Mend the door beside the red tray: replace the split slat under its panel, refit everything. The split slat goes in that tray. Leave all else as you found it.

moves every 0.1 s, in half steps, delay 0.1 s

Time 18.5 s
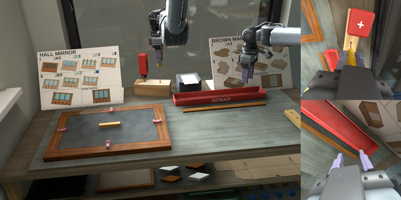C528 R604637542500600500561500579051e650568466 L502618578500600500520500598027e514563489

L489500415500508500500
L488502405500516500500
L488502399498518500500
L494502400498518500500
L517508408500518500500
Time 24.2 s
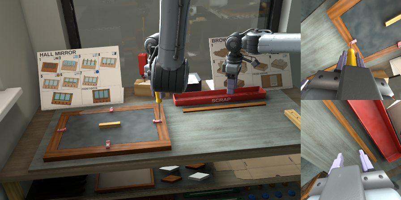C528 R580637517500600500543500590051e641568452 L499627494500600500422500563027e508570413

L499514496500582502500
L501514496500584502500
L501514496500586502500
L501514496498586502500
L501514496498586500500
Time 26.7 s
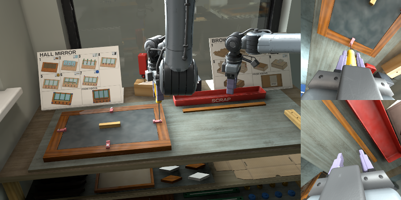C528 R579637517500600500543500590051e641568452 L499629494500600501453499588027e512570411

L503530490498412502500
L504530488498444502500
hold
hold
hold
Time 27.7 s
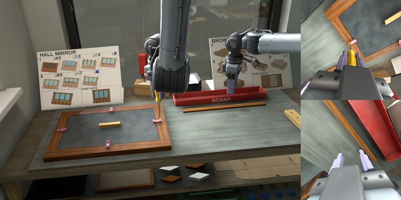C528 R579636517500600500543500590051e641568452 L498627494500600500431500573027e508570413

L500500500500584500500
L500500500500584500500
L500500500500584500500
L502500500500582500500
L500500500500576500500
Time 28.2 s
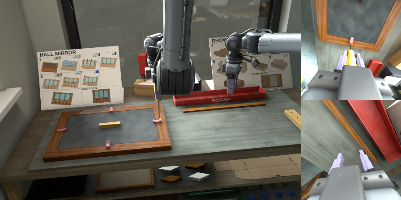C528 R580636517500600500543500590051e641568452 L498627494500600500505500600027e511570409

L500500500500548500500
hold
L500500502500502500500
hold
L500502500
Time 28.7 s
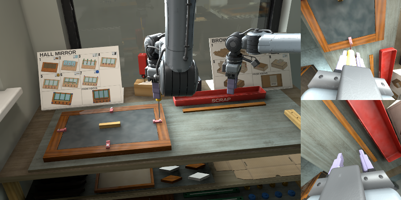C528 R580636517500600500543500590051e641568452 L499627494500600500534500594027e512570408

L500508500
L500512500500498500500
L500514500500484500500
L500516498500470500500
L501514496500464500500
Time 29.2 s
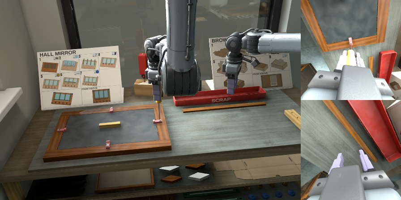C528 R580636517500600500543500590051e641568452 L499630494500600500522500598027e514570409

L501514494500464500500
L501516494500466500500
L501516494500468500500
L501516494500468500500
L501516496500470500500
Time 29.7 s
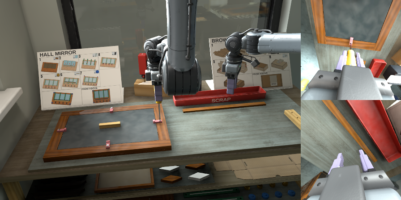C528 R579637517500600500543500590051e641568452 L499630494500600501490500600027e514570410

L501516496500470500500
L501516496500464500500
L502516496500444502500
L502516496500420502500
L501516494500408500500
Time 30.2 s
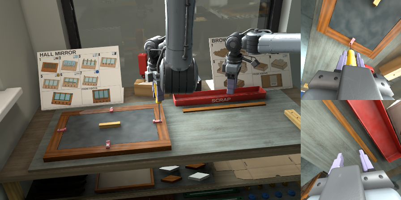C528 R579637517500600500543500590051e641568452 L499630494500600500446500584027e512570413

L501516494500412500500
L501516496500444500500
hold
hold
L503516494
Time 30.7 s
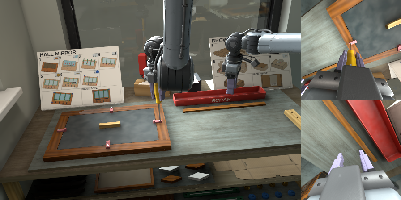C528 R579637517500600500543500590051e641568452 L498630494501600500416501554027e511570416

L502512496
L502498502500506502500
L497484508500514502500
L480482518500520500500
L465496524500524500500
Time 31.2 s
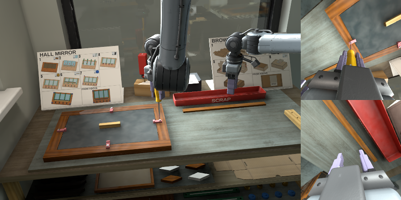C528 R580637517500600500543500590051e641568452 L496628496500600500421500561027e507570417

L474514517500526498500
L488524502500526500500
L494518485500526502500
L495506475500526500500
L498500471500526500500
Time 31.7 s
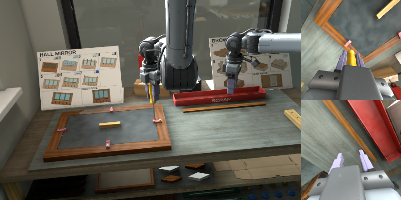C528 R580637517500600500543500590051e641568452 L492631495500600500439500579027e513570416

L504500472500526500500
L511500475500526500500
L515500480500526500500
L518500484500526500500
L520498488500524500500
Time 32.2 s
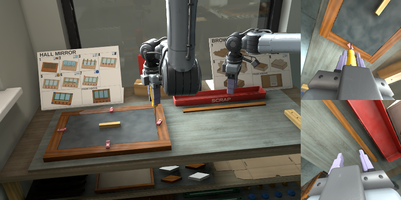C528 R580637517500600500543500590051e641568452 L495631489500600500460500592027e514570408

L511486491500524500500
L497474494500526500500
L468478482500526500500
L446488465500526498500
L430494449500526498500
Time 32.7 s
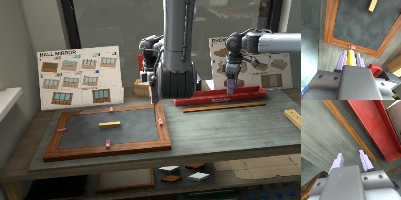C528 R580637517500600500543500590051e641568452 L491627484500600500484500599027e512569402

L421494443500524500500
L415496443500524502500
L415500443500526502500
L417502441500526502500
L417502441500526500500
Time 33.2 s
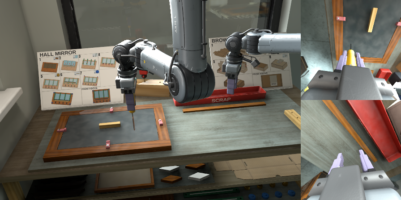C528 R580637517500600500543500590051e641568452 L468626468500600500508500600027e520568399

L415506441500526500500
L418508445500526502500
L433508455500526502500
L450506467500524502500
L472502482500514502500
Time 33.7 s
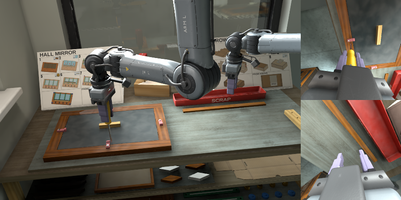C528 R580637517500600500543500590051e641568452 L449628455500600501532499595027e523569406

hold
L500500500
hold
hold
L500504502
L500508502500498500500
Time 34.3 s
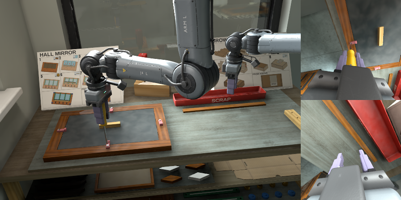C528 R580637517500600500543500590051e641568452 L448628454500600500533500594027e523569407

L502510502500486500500
L502512500500470500500
L502514498500464500500
L504518497500464500500
L504518497500466500500
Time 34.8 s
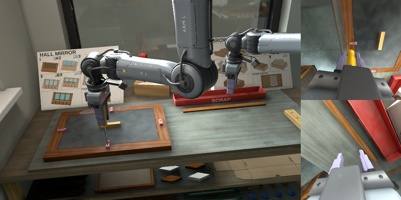C528 R579637517500600500543500590051e641568452 L448630454501600500512500599027e522569407

L504518497500468500500
L506518497500468500500
L506516497500464500500
L506516497500436500500
L504516497500406500500
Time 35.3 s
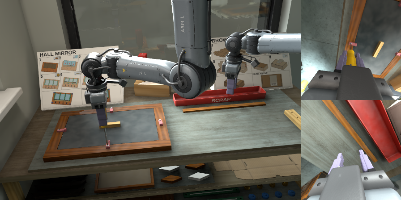C528 R579637517500600500543500590051e641568452 L448630454500600500478500598027e521570408

L504516499500392500500
L504516497500398500500
L506516499500436500500
L504516499500476500500
hold
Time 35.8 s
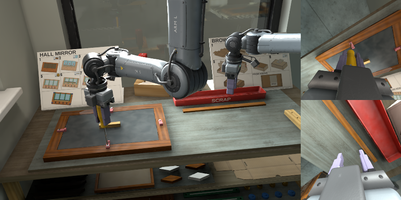C528 R579637517500600500543500590051e641568452 L448630454500600500416500555027e515570408

hold
L500500500500506500500
L499484506500514500500
L513482522500520500500
L526494532500524500500
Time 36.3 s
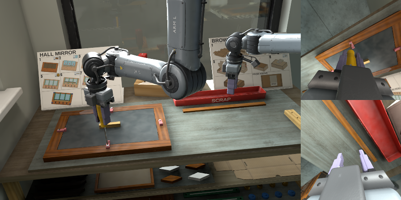C528 R580637517500600500543500590051e641568452 L448628455500600500420500560027e513570406

L523514527502526500500
L506526515502526500500
L487518506500526500500
L475506503500526500500
L470500498500526500500
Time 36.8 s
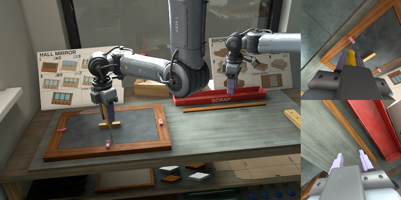C528 R580636517500600500543500590051e641568452 L450631460500600500437500578027e516570411

L474500497500524500500
L477500491500524502500
L478498485500526502500
L484500482500526500500
L486498480500526500500
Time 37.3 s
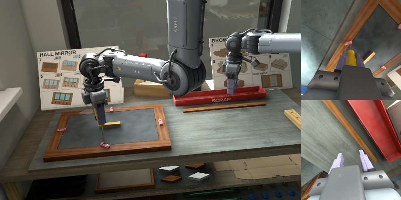C528 R580637517500600500543500590051e641568452 L443631458500600500458500591027e516570413

L493486489500526500500
L494472501500526500500
L471476519500526500500
L445488533500526500500
L425492547500524500500
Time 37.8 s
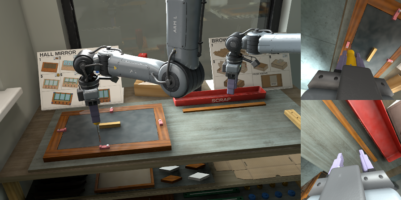C528 R580637516500600500543500590051e641568452 L438627458500600500481500598027e510570414

L417494550500524500500
L413496551500526500500
L413496553502526500500
L411498553502526502500
L413502551500526502500
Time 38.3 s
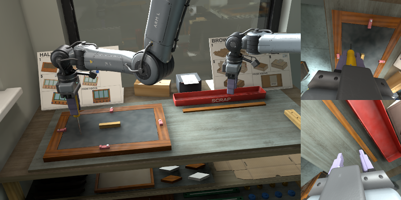C528 R580637517500600500543500590051e641568452 L415626472501600500506500600027e490564432

L413504551500526500500
L417506550502524500500
L430506541502524502500
L448506530500524502500
L474504515500516502500
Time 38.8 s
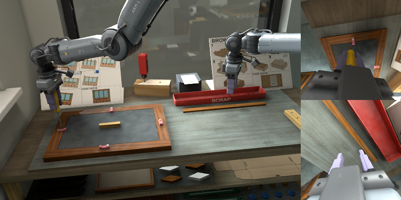C528 R580637517500600500543500590051e641568452 L393628485501600500529500596027e469549445

L491500505
L502502500500500500500
hold
hold
L502504498
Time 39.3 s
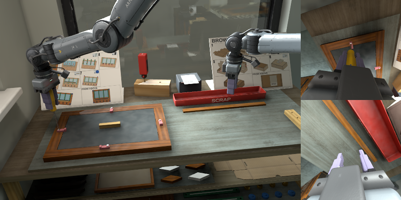C528 R580637517500600500543500590051e641568452 L391628486500600500534500594027e468548446

L502508498500498500500
L502512498500484500500
L502512498500470500500
L504514499500464500500
L507518495500464500500
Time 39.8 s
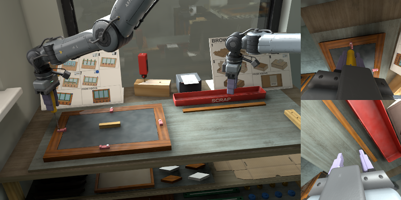C528 R579637517500600500543500590051e641568452 L391630486500600500519500598027e467547448

L509518495500466500500
L509518495500468502500
L508518497500470500500
L506516497500464500500
L506516497500436500500
